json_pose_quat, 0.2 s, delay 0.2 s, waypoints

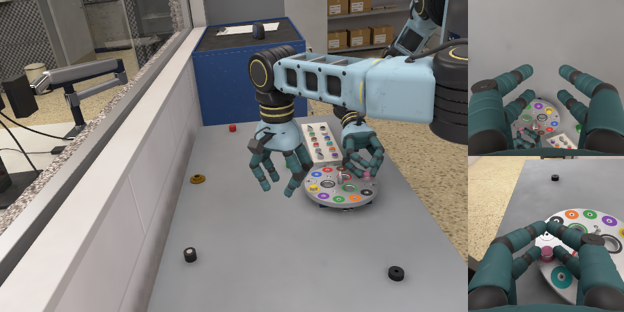R 288 -26 53, 0 92 -39, 100 0 0, 0, tips 19 -6 130, 19 7 130, -19 17 131, -19 -14 131. L 506 153 145, 0 1 -100, 84 -54 0, 30, tips 18 23 131, 19 -23 131, -19 -22 131, -19 23 131. Base. Camera 540 767 531, 7 -88 -46, -99 -2 -11
{"right": {"position": [0.288, -0.026, 0.053], "rotation": [0.390, -0.589, -0.590, -0.391], "gripper": 0.000, "thumb": [0.019, -0.006, 0.130], "index": [0.019, 0.007, 0.130], "middle": [-0.019, 0.017, 0.131], "ring": [-0.019, -0.014, 0.131]}, "left": {"position": [0.506, 0.153, 0.145], "rotation": [0.005, -0.879, -0.477, -0.004], "gripper": 0.030, "thumb": [0.018, 0.023, 0.131], "index": [0.019, -0.023, 0.131], "middle": [-0.019, -0.022, 0.131], "ring": [-0.019, 0.023, 0.131]}, "base": [0.000, 0.000, 0.000]}

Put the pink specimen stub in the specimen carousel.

{"right": {"position": [0.289, -0.026, 0.053], "rotation": [0.391, -0.589, -0.590, -0.391], "thumb": [0.019, -0.011, 0.130], "index": [0.019, 0.010, 0.130], "middle": [-0.019, 0.015, 0.130], "ring": [-0.019, -0.013, 0.131]}, "left": {"rotation": [0.010, -0.878, -0.478, -0.001], "index": [0.019, -0.024, 0.131], "middle": [-0.019, -0.023, 0.131], "ring": [-0.019, 0.024, 0.131]}}
